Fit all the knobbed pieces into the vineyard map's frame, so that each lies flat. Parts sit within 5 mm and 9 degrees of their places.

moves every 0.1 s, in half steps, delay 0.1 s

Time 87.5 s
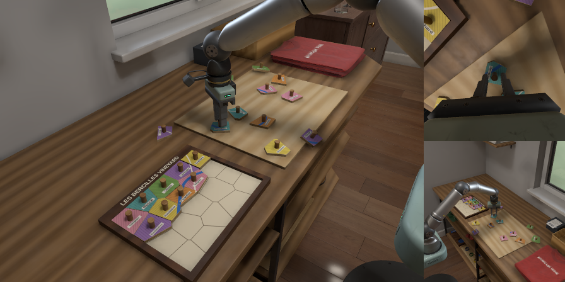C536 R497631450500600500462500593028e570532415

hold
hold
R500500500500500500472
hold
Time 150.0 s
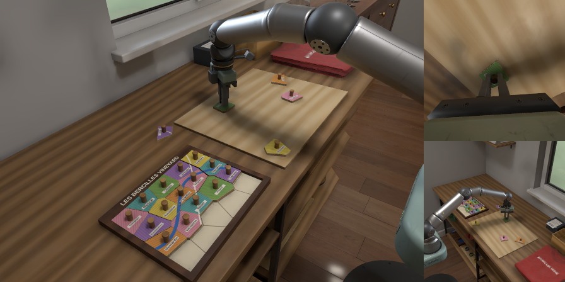C536 R501633481500600500535500406013e554552411

R499456492500480500500
R497452482500462500500
R494462455500446500500
R487480425500436500500
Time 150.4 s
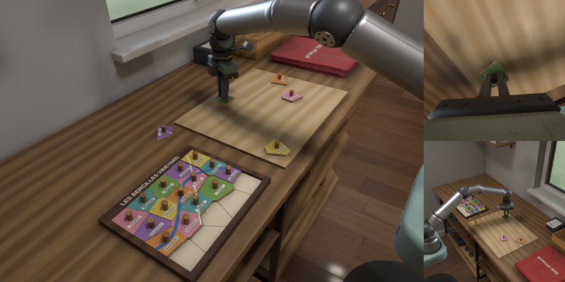C536 R500625479499600500550500413013e556547410

R483492399502432499500
R482498386501432497500
R481498380499432498500
R481500380500432500500
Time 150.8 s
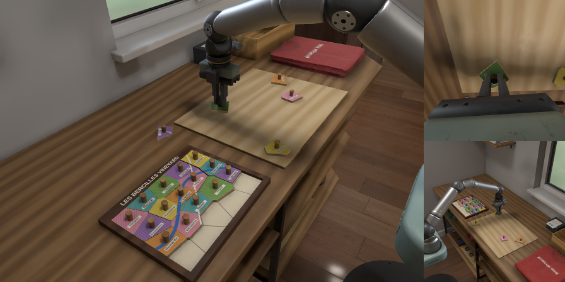C536 R497622458500600500586500448013e558536397

R481500380500432500500
R480500378499432498500
R481500380499432498500e513476449
R482498382498432501500e514480451
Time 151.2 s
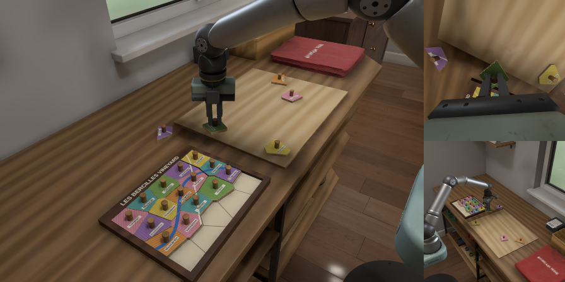C536 R493622431500600500600500499013e562527385

R481500380498432501500e513482455
R482500382500434500500e509486461
R481500380500434500500
R479500380500432500500
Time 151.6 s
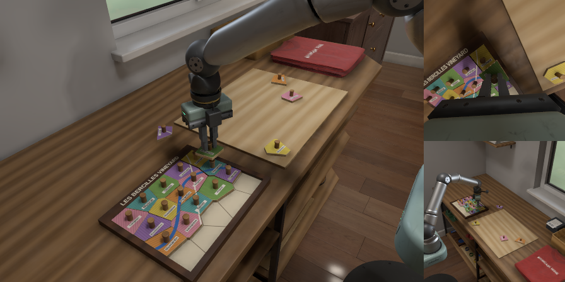C536 R489622405500600500587500549013e564523374

R479500380500432500500
R481498380500432500500
R481498380500432500500
R481502380498434501500
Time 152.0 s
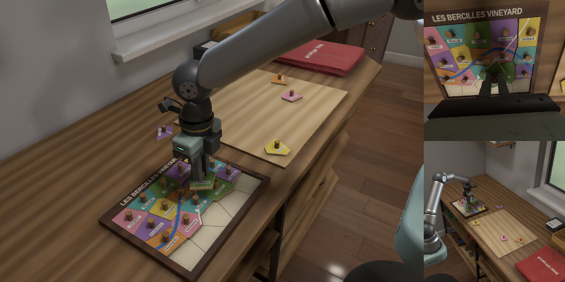C536 R484622378500600500550500586013e565523367

R481502380498434501500
R482500386500432500500
R484504402500434500500
R487514425500440500500
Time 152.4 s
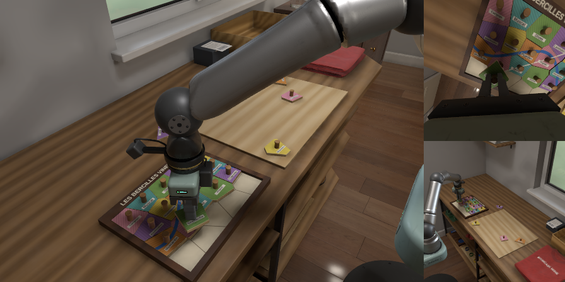C536 R480622352500600500500500600013e563526360

R493524457500458500500
R497532482500474500500
R499528494498488501500
R499522498
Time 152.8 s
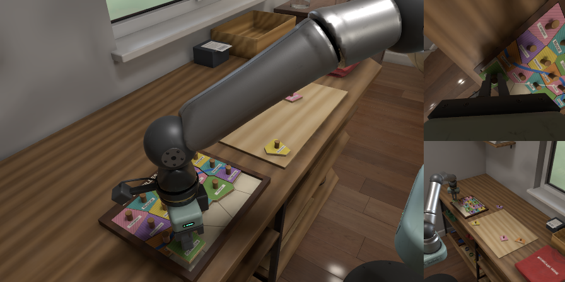C536 R479627341500600500466500594013e559531357

R501510502500500500500
hold
hold
R500500500
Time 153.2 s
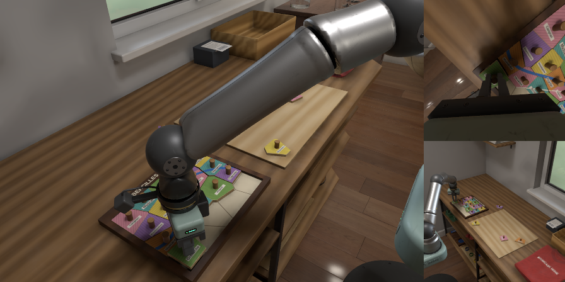C536 R479629341500600500465500594013e559532357

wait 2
R498502501
R498506501
R498510501499500503500
R500512500
R500510500
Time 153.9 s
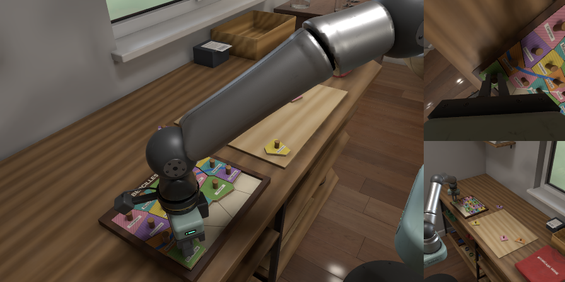C536 R478631341499600499465500594013e558532357

R500510500
R500508500
R500506500
hold
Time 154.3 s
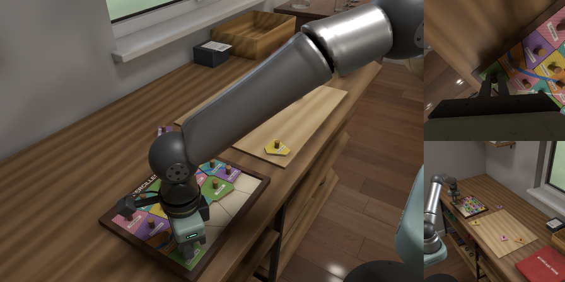C536 R478633341499600499465500594013e558533357

hold
R502502499500500500515
hold
hold
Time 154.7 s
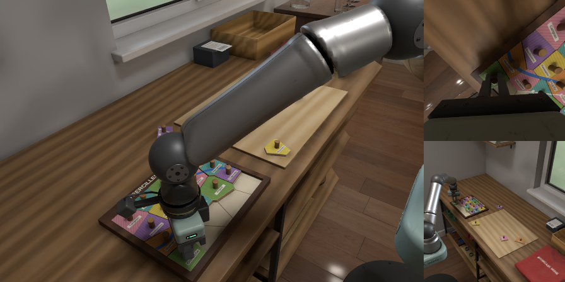C536 R478633341499600499465500594020e558533357

hold
R500496500
R500486500500502500500
R499472503500504500500
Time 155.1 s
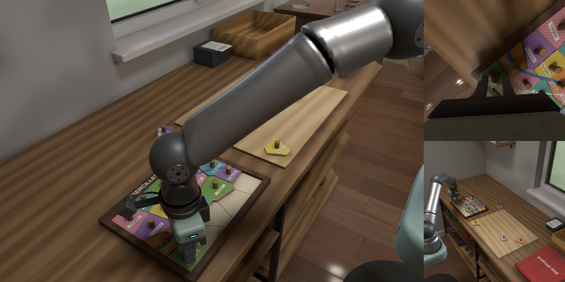C536 R478633341499600499465500594028e558533357

R496462510499508503500
R493460525498514505500
R488474553499520507500
R483492581499522507500
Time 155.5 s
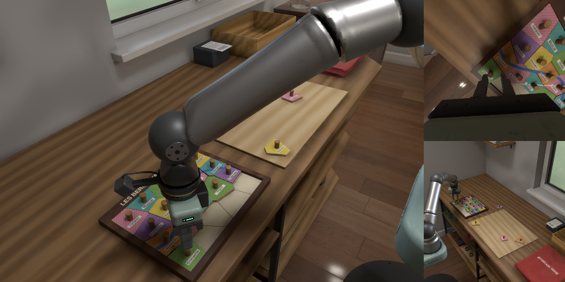C536 R477625345496600499473500596028e561529359

R477500603499522507500e498498536
R473500616499522507500e495502539
R470498619499520509500
R472498623499520509500
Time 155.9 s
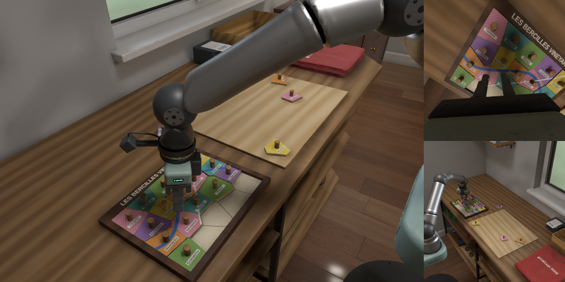C536 R472624368490599499490500600028e560528366

R473500620501522508500
R473500620501522508500
R471498621501522508500
R472500623501522508500
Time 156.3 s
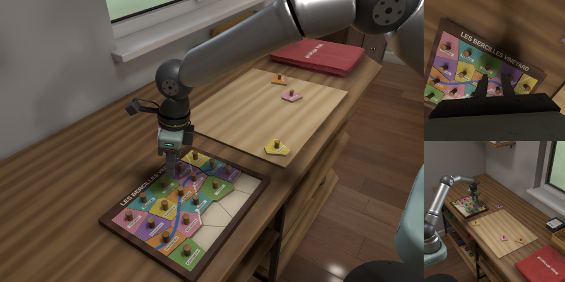C536 R466624395484599501506500600028e558531377

R473500620501522508500
R473500620501522508500
R471500621501522508500
R473500620503520507500
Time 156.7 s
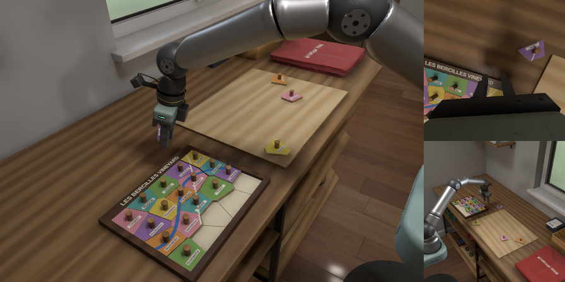C536 R460624422479598505523500597028e554538389

R474500613503520507500
R476502602503522507500
R482510575503518507500
R489518546502514506500
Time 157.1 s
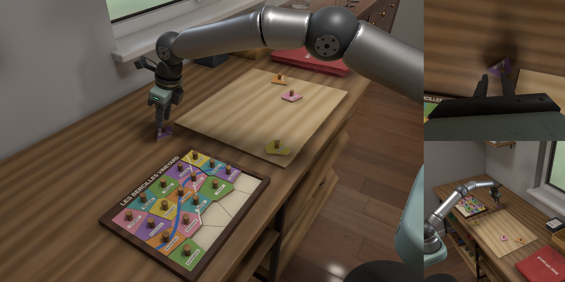C536 R454625446475596511539500592028e550551401

R495520519
R499518507503502501500
R500510500
hold
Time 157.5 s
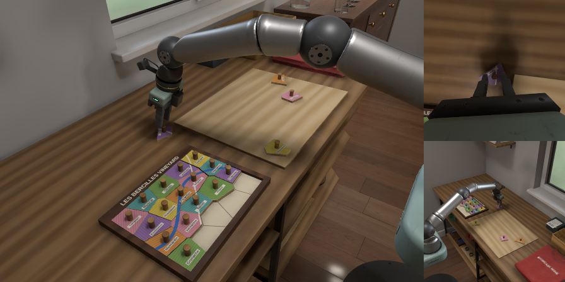C536 R454628450474596513543499590028e549556404

R500500500
hold
R500502500
R500510500499500503500
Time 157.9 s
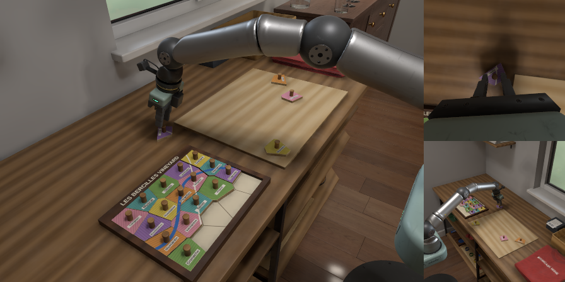C536 R454629450474596513543499590028e549556403

R502518499
R502520499499500503500
R499522498
R500518500
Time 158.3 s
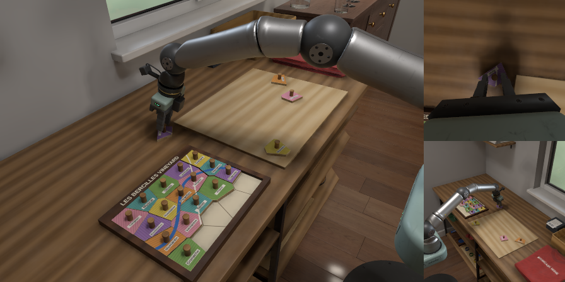C536 R454632449472595513543500590028e549555403

R500512500
hold
hold
R500500500500500500472
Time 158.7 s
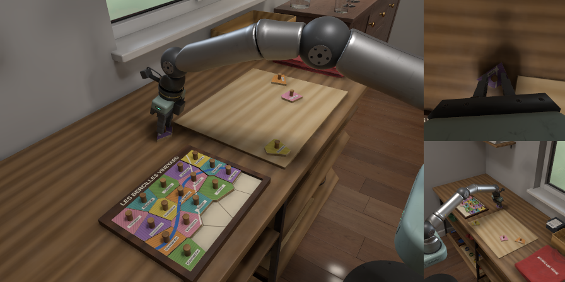C536 R454635449472595513543500590028e549556404

hold
hold
hold
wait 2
R500484500500498500500
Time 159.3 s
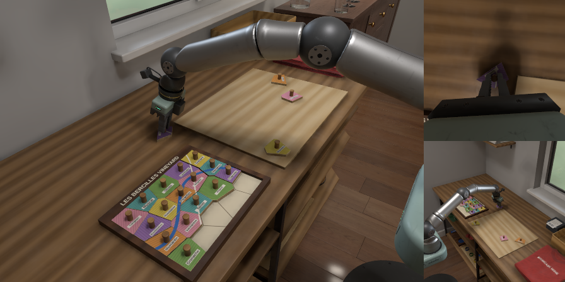C536 R454635449472595513543500590013e549556404

R501464497500494500500
R503446492500480500500
R506440484500464500500
R514454461500450500500
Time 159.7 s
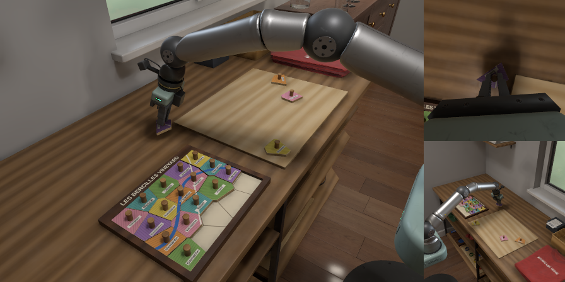C536 R454626448471595510532500595013e551553404

R522474434500440500500
R528490412500436500500
R534498401500436500500
R536500396500436500500
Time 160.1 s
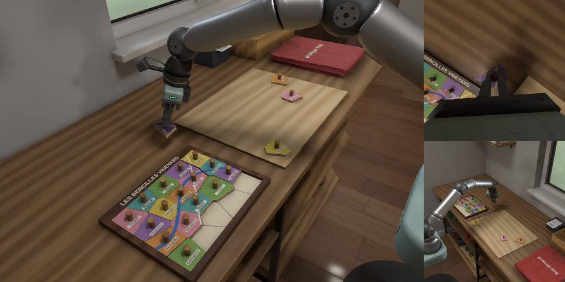C536 R459621433469595496487500599013e557541404

R538500395499436498500
R538500395499436498500e520470485
R536500396499436498500
R536500396500436500500
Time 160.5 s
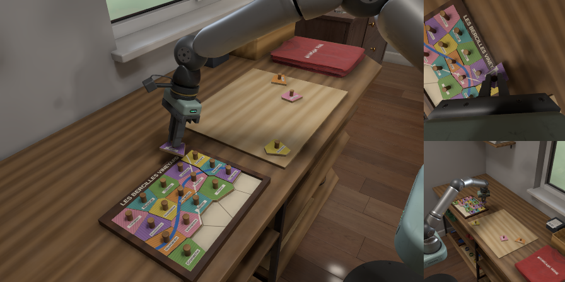C536 R468621409475595482442500581013e563531401

R537500397500436500500
R538498395500436500500
R538500395499436498500
R537500397499436498500
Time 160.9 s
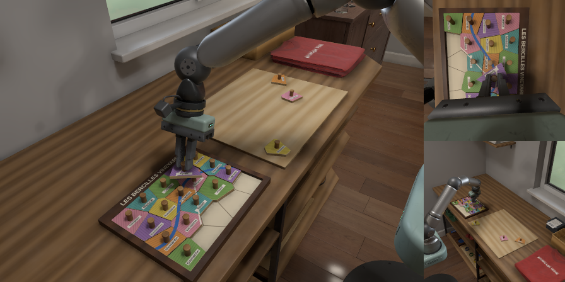C536 R476621386486595473410500544013e566527398

R537500399500436500500
R537500397500436500500
R536500400500436500500
R530506418499438498500
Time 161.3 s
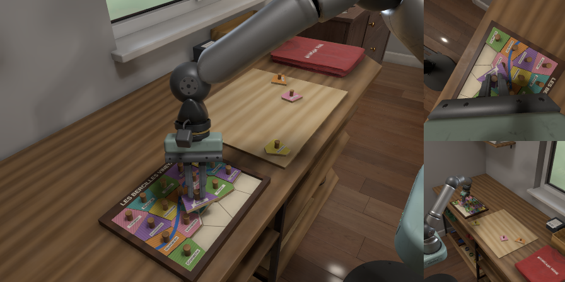C536 R484621363501595470400500496013e565527394

R524512435499444498500
R514524461500460500500
R506530484498476501500
R501530497498490501500
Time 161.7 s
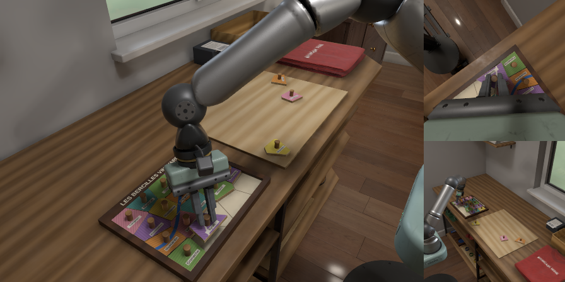C536 R489625351512595472408500460013e561530390

R500522500500498500500
R500512500
R500504500500500500500
hold
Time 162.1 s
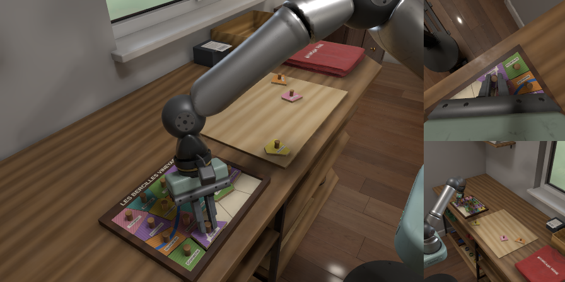C536 R489629351513595472410500457013e559533390

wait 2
R499502503
R499504503501500502500
R499508503
R500510500
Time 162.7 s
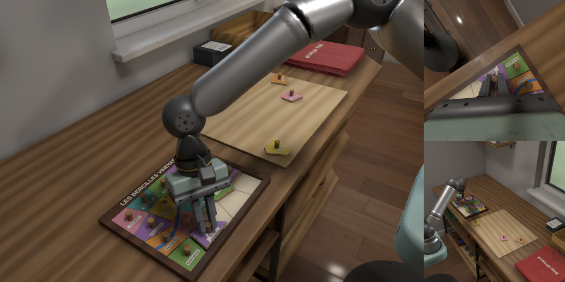C536 R488629351513595472410500457013e559533391

R501512497
R501512497
R501508497
R499506498
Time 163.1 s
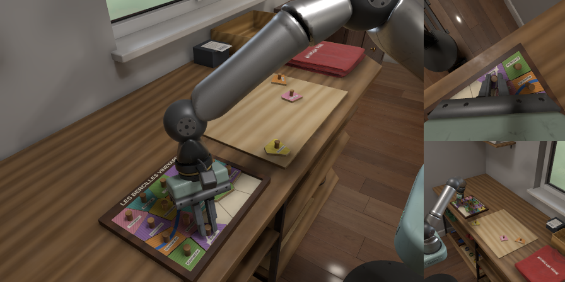C536 R489632351512595472410499457013e558534391

hold
hold
R501502497500500500515
hold
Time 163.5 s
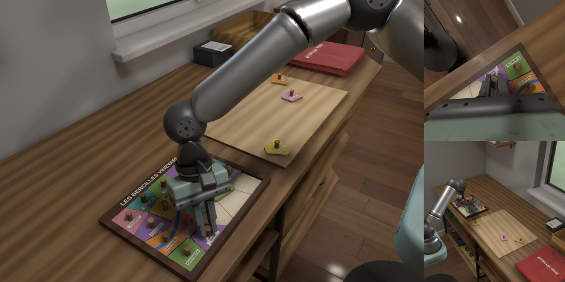C536 R488632351513595472410500457013e558534391

hold
hold
R500492500
R500480500502502499500
